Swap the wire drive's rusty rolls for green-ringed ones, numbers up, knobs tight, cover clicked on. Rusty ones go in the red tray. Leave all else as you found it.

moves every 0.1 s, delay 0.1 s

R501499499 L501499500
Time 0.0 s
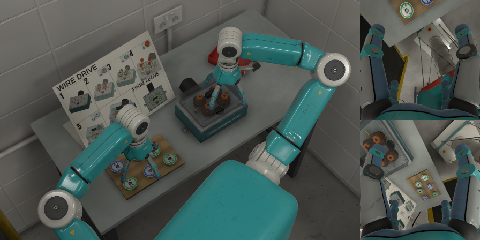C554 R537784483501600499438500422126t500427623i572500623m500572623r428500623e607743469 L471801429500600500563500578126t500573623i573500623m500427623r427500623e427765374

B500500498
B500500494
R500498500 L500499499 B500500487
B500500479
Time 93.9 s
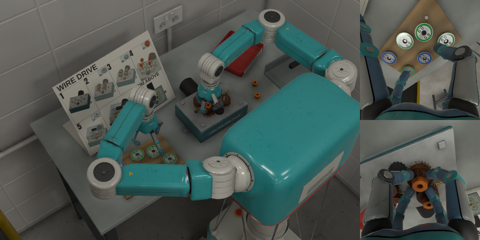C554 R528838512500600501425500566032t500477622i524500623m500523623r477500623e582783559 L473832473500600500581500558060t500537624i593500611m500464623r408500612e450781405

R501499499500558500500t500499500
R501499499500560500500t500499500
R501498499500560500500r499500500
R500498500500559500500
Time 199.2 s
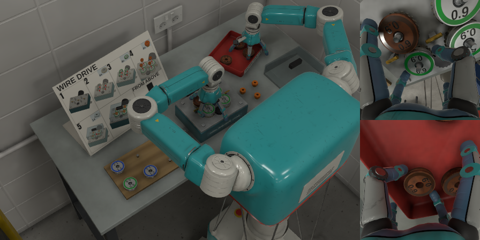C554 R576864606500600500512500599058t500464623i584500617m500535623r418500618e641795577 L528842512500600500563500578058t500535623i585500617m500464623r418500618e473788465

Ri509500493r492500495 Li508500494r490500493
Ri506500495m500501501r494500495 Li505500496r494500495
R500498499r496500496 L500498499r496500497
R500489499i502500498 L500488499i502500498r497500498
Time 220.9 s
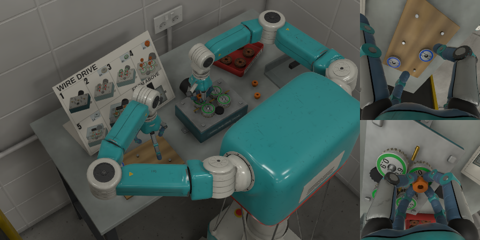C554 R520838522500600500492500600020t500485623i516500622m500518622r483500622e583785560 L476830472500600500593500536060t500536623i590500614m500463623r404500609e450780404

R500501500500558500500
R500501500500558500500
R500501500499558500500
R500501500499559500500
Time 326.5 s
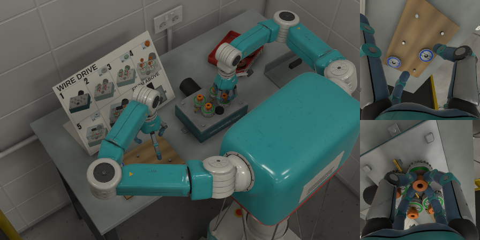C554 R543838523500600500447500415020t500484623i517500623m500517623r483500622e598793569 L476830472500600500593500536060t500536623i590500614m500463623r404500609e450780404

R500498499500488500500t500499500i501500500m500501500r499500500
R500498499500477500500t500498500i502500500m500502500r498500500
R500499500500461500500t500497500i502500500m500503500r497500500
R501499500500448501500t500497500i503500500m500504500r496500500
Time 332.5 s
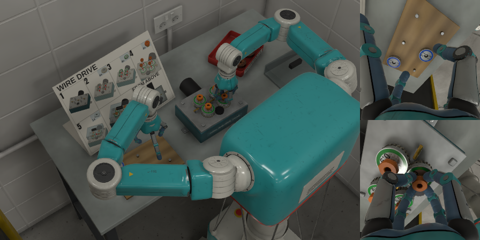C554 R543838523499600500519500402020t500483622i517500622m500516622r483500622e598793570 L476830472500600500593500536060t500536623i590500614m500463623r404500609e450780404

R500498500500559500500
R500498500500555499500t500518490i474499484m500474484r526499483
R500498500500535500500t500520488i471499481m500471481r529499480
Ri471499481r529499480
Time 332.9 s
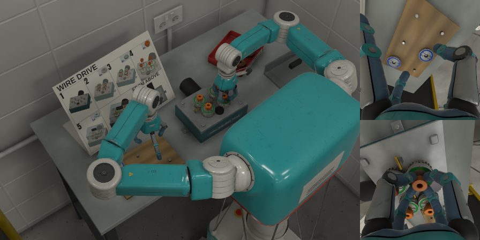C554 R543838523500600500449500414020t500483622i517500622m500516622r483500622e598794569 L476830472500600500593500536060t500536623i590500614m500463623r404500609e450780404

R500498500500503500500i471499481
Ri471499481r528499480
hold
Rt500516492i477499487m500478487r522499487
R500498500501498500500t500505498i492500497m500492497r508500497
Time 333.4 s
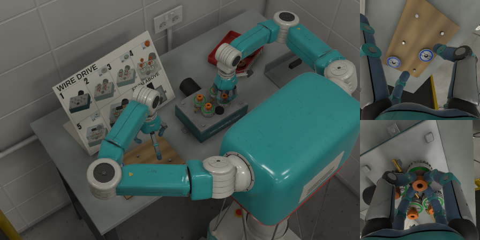C554 R543838523500600500446500416020t500483622i517500623m500516622r483500622e598794569 L476830472500600500593500536060t500536623i590500614m500463623r404500609e450780404

R500498500501496500500t500499500i501500500m500501500r499500500
R501498500500488500500t500498500i502500500m500502500r498500500
R501499500500477500500t500497499i502500499m500503499r497500499
R501499499500461500500t500496499i503500499m500503499r496500499
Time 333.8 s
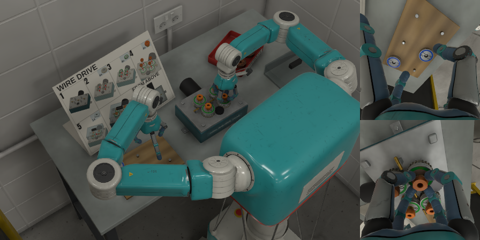C554 R543838523500600500462500407026t500480622i520500623m500519623r481500622e598793569 L476830472500600500593500536060t500536623i590500614m500463623r404500609e450780404

R501499499500448500500t500498500m500503500r497500500
R501498499500442500500i503500500m500503500r497500500
R501498499500441500500t500499501i503500501m500503501r498500501
R500499499500441500500t500498501r498500501
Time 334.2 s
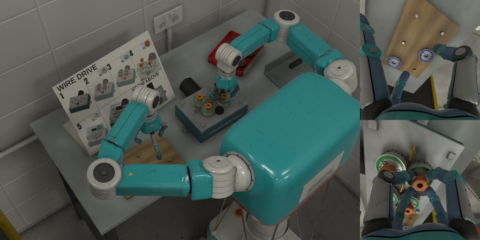C554 R543838523500600500541500409032t500478622i523500623m500523623r478500622e598792570 L476830472500600500593500536060t500536623i590500614m500463623r404500609e450780404

R500499500500441500500r498500501
R501498500500441500500i501500500m500501500
R501498500500441500500t500499500m500501500
R501499499500441500500
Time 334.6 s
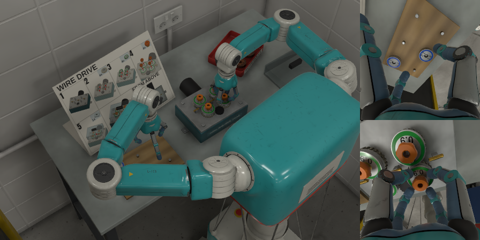C554 R543838523500600500596500473035t500476623i524500623m500524623r476500623e598792570 L476830472500600500593500536060t500536623i590500614m500463623r404500609e450780404

R501499499500441500500
R501499499500441500500
R500498500500440501500
R500498500500441501500
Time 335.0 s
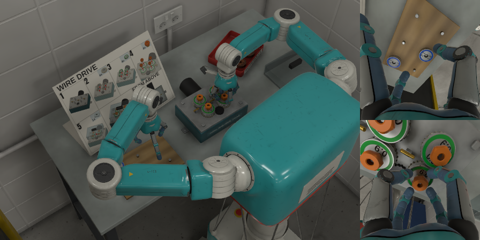C554 R543838523500600500583500556036t500475623i524500623m500524623r476500623e598791570 L476830472500600500593500536060t500536623i590500614m500463623r404500609e450780404

R500498499500441500500
R501499499500441500500
R501499499500441500500
R501499500500441500500
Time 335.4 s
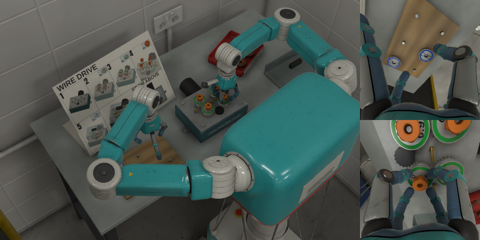C554 R543838523500600500510500600036t500475623i524500623m500524623r476500623e598790570 L476830472500600500593500536060t500536623i590500614m500463623r404500609e450780404

R500498500500442500500
R500498500500441500500
R501499499500441500500
R501499499500441500500
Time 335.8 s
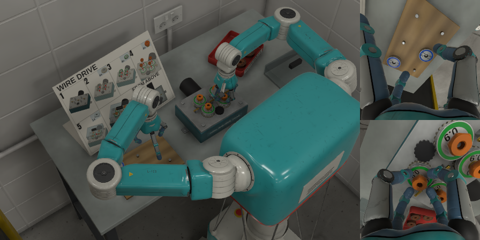C554 R543838523500600500431500572036t500475623i524500623m500524623r476500623e598790570 L476830472500600500593500536060t500536623i590500614m500463623r404500609e450780404

R500499499500441500500
R500498500500441500500
R501498499500441500500
R501499499500441500500
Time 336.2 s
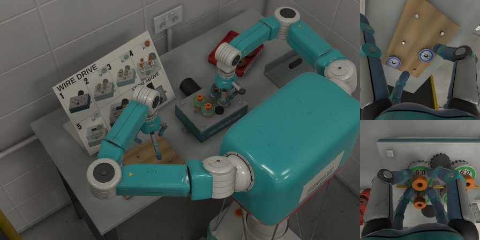C554 R543838523500600500400500493036t500475623i524500623m500524623r476500623e598789570 L476830472500600500593500536060t500536623i590500614m500463623r404500609e450780404

R501499499500445500500
R500499500500464500500
hold
hold
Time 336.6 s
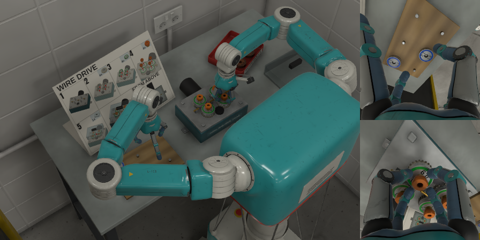C554 R543838523501600500418500443036t500475623i524500623m500524623r476500623e598789570 L476830472500600500593500536060t500536623i590500614m500463623r404500609e450780404

hold
R501499499500501501500t500505500i495500500m500495500r505500500
R501499499500503501500
R501499499500512500500t500505500i495500500m500495500r505500500
R500499499500523500500t500505500i495500500m500495500r505500500
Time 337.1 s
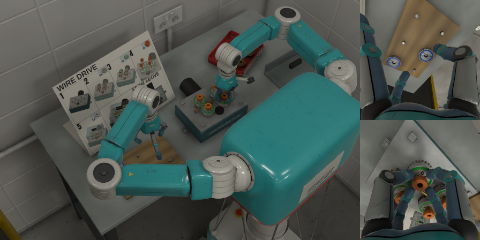C554 R543838523500600500415500447028t500480623i521500623m500521623r480500623e598789570 L476830472500600500593500536060t500536623i590500614m500463623r404500609e450780404

R500499499500539500500t500505500i495500500m500495500r505500500
R501499500500552500500t500500499i497500500m500495500r501500500
R501499499500557500500t500506497i492500496m500492496r508500496
R500499499500558500500t500514493i480500489m500481489r520500489
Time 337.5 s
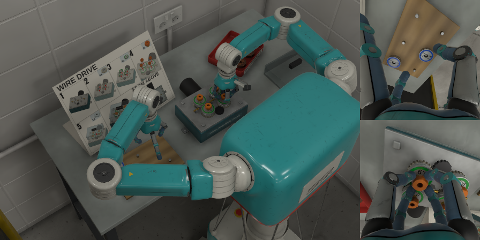C554 R543838523500600500400500506024t500481623i519500624m500518624r481500624e598790570 L476830472500600500593500536060t500536623i590500614m500463623r404500609e450780404

R501499499500559500500t500522488i471500481m500471481r529500481
R501498499500559500500t500522487i470500480m500470480r530500480
R500498499500560500500m500471480
R500498499500560500500
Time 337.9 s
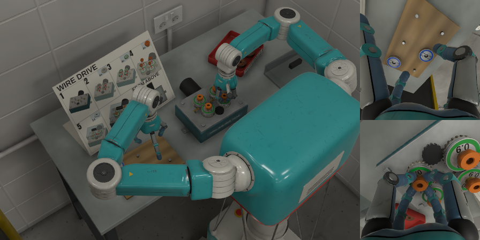C554 R543838523500600500440500580020t500483623i517500623m500517623r483500623e598790570 L476830472500600500593500536060t500536623i590500614m500463623r404500609e450780404

R500498500500559500500
R500498499500559500500
R500498499500560500500
R500498499500559500500
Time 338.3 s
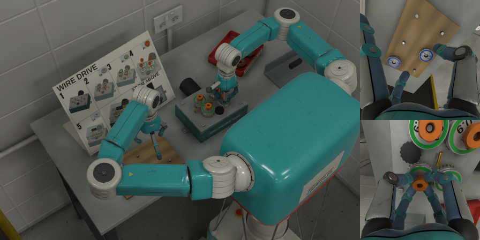C554 R543838523501600500523500597020t500483623i517500623m500517623r483500623e598791570 L476830472500600500593500536060t500536623i590500614m500463623r404500609e450780404

R500498499500560500500
R500498499500559500500
R500498499500559500500
R500498499501559500500
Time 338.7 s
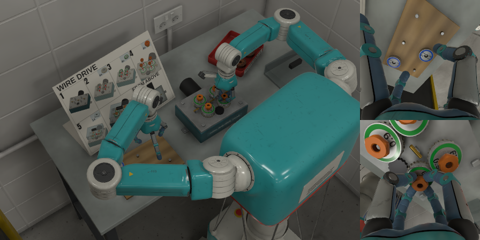C554 R543838523500600499589500545020t500483623i517500623m500517623r483500623e598791570 L476830472500600500593500536060t500536623i590500614m500463623r404500609e450780404

R500498499501559500500
R500498499500560500500
R500498499500560501500
R500498499500559500500
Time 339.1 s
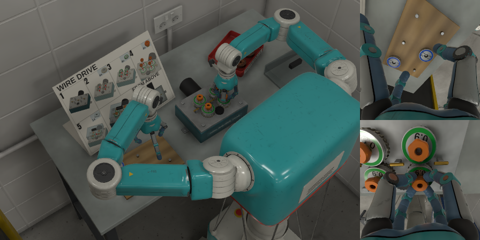C554 R543838523500600500592500461020t500483623i517500623m500517623r483500623e598792570 L476830472500600500593500536060t500536623i590500614m500463623r404500609e450780404

R500498499500559500500
R500498500500559500500
R500498500500561500500
R500498499500558500500
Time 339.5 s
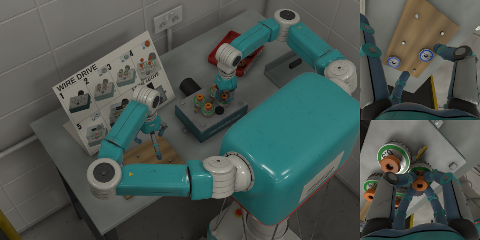C554 R543838523500600500530500405020t500483623i517500623m500517623r483500623e598792570 L476830472500600500593500536060t500536623i590500614m500463623r404500609e450780404

R500499499500497500500
R501499499500473500500
hold
hold
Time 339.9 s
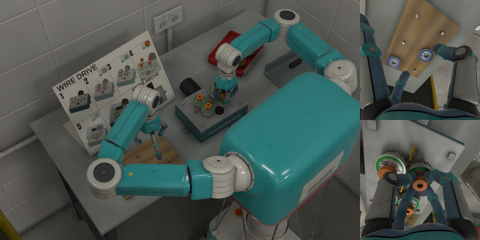C554 R543838523500600500521500402020t500483623i517500623m500517623r483500623e598792570 L476830472500600500593500536060t500536623i590500614m500463623r404500609e450780404

hold
R500498499t500519489i473500483m500473483r527500483
R500497499t500509496i487500494m500487494r513500494
R501496499t500499500i500500501m500500501r500500501
R501496499t500498500i501500500m500501500r498500500
R501496500t500498499i502500499m500502499r498500499
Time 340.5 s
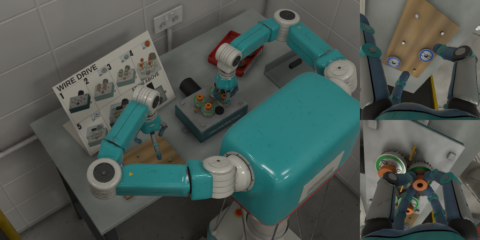C554 R543838523500600500521500402024t500481623i519500624m500518624r482500624e598792570 L476830472500600500593500536060t500536623i590500614m500463623r404500609e450780404

R501494500t500497499i503500499m500503499r497500499
R502485501t500491499i510500499m500510499r490500499
R506477503t500488501i513500500m500514500r486500500
R520481512500501500500m500511500r489500500
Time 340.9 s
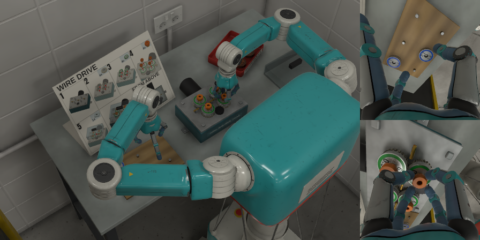C554 R543833524500600500522500402036t500474622i525500623m500524623r476500623e599789570 L476830472500600500593500536060t500536623i590500614m500463623r404500609e450780404

R534492522500502500500
R542498529500503500500t500498500r498500500
R542499529500504500500
R541499528500505500500
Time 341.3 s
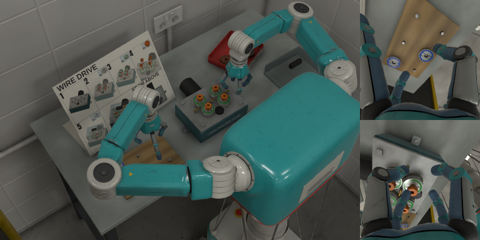C554 R558830533499600500518500402052t500467623i533500623m500533623r467500623e619788577 L476830472500600500593500536060t500536623i590500614m500463623r404500609e450780404

R541498527500506500500
R542498528500506499500
R542499528500505499500
R541499528500505500500
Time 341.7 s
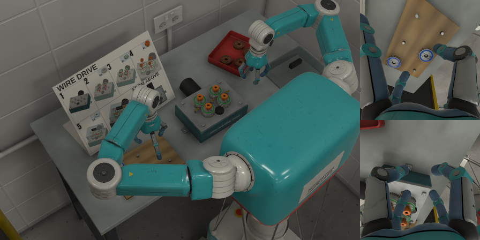C554 R575830545499600500510500401052t500467623i533500623m500533623r467500623e643785577 L476830472500600500593500536060t500536623i590500614m500463623r404500609e450780404

R541499528500505500500
R542499528500505499500
R542498529500505499500
R541498529501506500500
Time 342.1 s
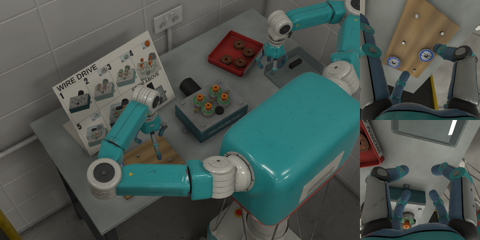C554 R593830557500600500503500400052t500467623i533500623m500533623r467500623e667779570 L476830472500600500593500536060t500536623i590500614m500463623r404500609e450780404

R541498528501506500500
R542499528500505500500
R540501527500505500500
R533509523501505500500
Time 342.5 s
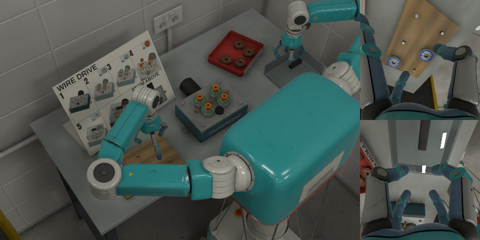C554 R611830570500600500495500400052t500467623i533500623m500533623r467500623e684768556 L476830472500600500593500536060t500536623i590500614m500463623r404500609e450780404

R524517517501505500500
R513518510500505500500
R505514504500504500500
R501508500
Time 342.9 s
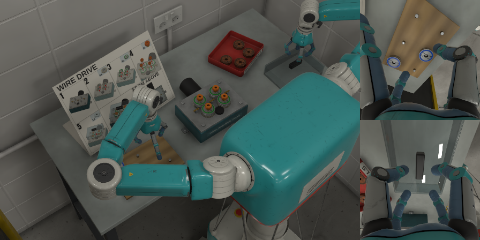C554 R620837576500600500487500401052t500467623i533500623m500533623r467500623e687765553 L476830472500600500593500536060t500536623i590500614m500463623r404500609e450780404

hold
hold
hold
R501509501500501500500
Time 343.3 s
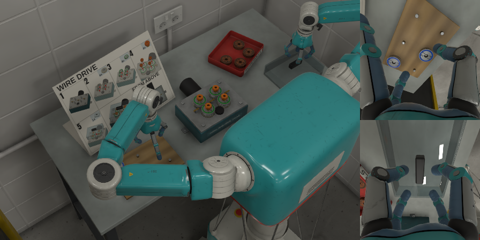C554 R620839576500600500487500401052t500467623i533500623m500533623r467500623e687766553 L476830472500600500593500536060t500536623i590500614m500463623r404500609e450780404

R502520501
R502526501
R501523501
R500514500
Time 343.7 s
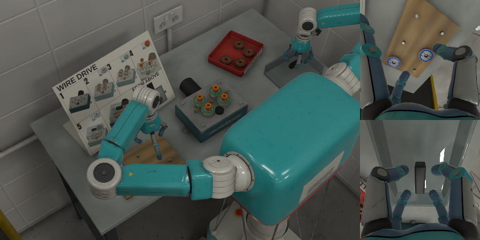C554 R620849576500600500486500401052t500467623i533500623m500533623r467500623e686770556 L476830472500600500593500536060t500536623i590500614m500463623r404500609e450780404

R501504499
hold
hold
Rt500504500i496500500m500497500r504500500
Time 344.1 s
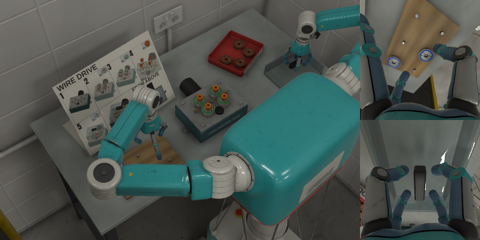C554 R620850576500600500486500401052t500467623i533500623m500533623r467500623e686770556 L476830472500600500593500536060t500536623i590500614m500463623r404500609e450780404

R500499500t500505500i495500500m500496500
Rt500505500m500496500r504500500
Rt500505500i495500500m500496500r504500500
Rt500505500i495500500m500496500r504500500
Rt500505500i495500500m500496500r504500500
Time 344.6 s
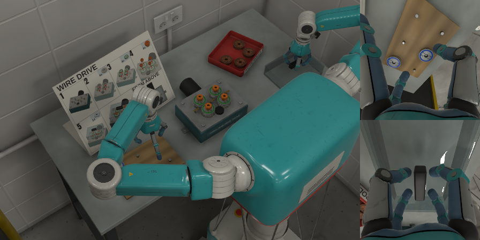C554 R620850576500600500486500401041t500474623i527500623m500528623r472500623e686771556 L476830472500600500593500536060t500536623i590500614m500463623r404500609e450780404

Rt500505500i495500500m500496500r504500500
Rt500505500i495500500m500496500r504500500
Rt500505500i495500500m500496500r504500500
Rt500501500i495500500m500496500r504500500
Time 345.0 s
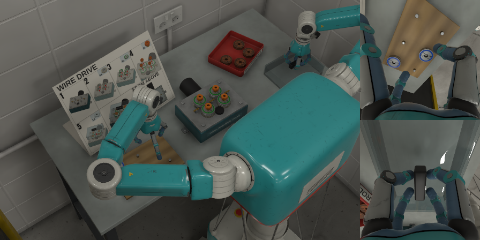C554 R620850576500600500486500401031t500480623i522500623m500524623r477500623e686771556 L476830472500600500593500536060t500536623i590500614m500463623r404500609e450780404

Ri500500499m500496500r504500500
Ri501500499m500496500r504500500
Rm500495500r499500500
Rt500519490i474500486m500477487r524500487
Rt500533476i456500464m500459464r542500464
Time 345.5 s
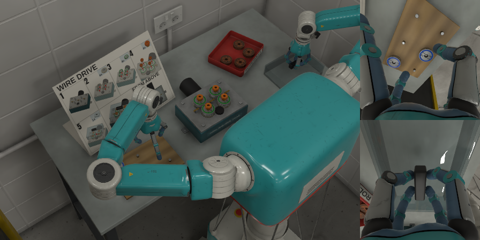C554 R620850576500600500486500401024t500481623i519500622m500519623r481500623e686771556 L476830472500600500593500536060t500536623i590500614m500463623r404500609e450780404

Rt500536469i455500455m500456453r545500453
R500496500t500535471m500457455r544500455
R500485500t500534471
R500471499t500533472m500457454
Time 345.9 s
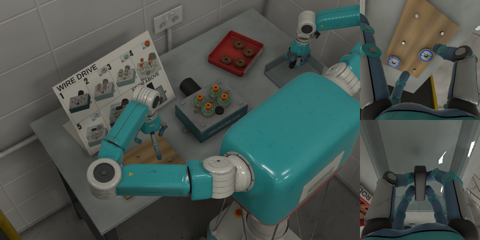C554 R620848576500600500486500401021t500484622i519500622m500518622r482500622e686770555 L476830472500600500593500536060t500536623i590500614m500463623r404500609e450780404

R499458498t500536467i454500448m500455447r545500447
R497449496t500537465i453500445m500455443r546500444
R491448493
R484450489t500536466
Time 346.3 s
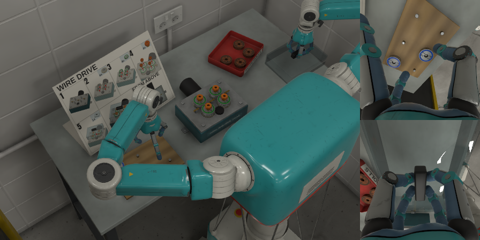C554 R618829575500600500486500401021t500484621i519500622m500518622r482500622e687764552 L476830472500600500593500536060t500536623i590500614m500463623r404500609e450780404

R474458484
R467467479e475515527
R461479475e464519533
R457488473499500500500e455519534
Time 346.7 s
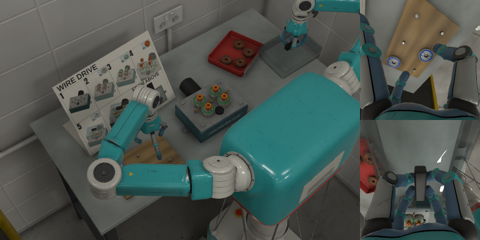C554 R605815567500600501486501401021t500484621i519500622m500518622r482500622e677769562 L476830472500600500593500536060t500536623i590500614m500463623r404500609e450780404

R455494472
R456497472
R456498471
R456498471
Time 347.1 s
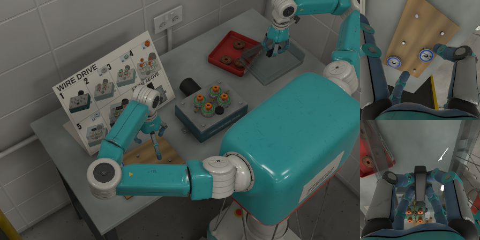C554 R585814555500600500486500401021t500484621i519500622m500518622r482500622e653776575 L476830472500600500593500536060t500536623i590500614m500463623r404500609e450780404

R455498471e442498509
R455498472e444491503
R456498472e445494499
R457498472500499500500e444499495
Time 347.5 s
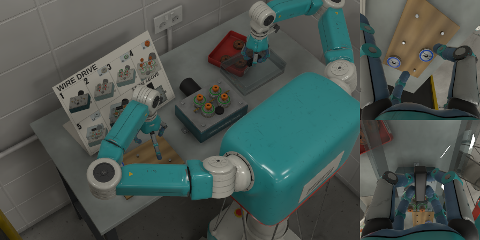C554 R566814543500600500486500401021t500484621i519500622m500518622r482500622e628775577 L476830472500600500593500536060t500536623i590500614m500463623r404500609e450780404

R456498472t500536467m500455442e446497491
R456498472e448498487
R456498472e450497483
R457498472e452498480
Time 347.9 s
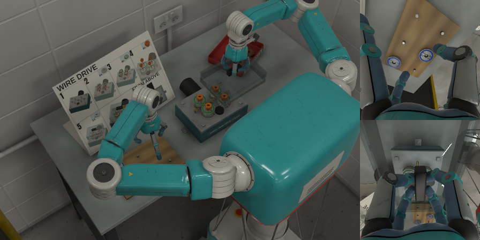C554 R546814532501600500486500401021t500484621i519500622m500518622r482500622e605774572 L476830472500600500593500536060t500536623i590500614m500463623r404500609e450780404

R461498474
R467499478
R479504486
R490507493
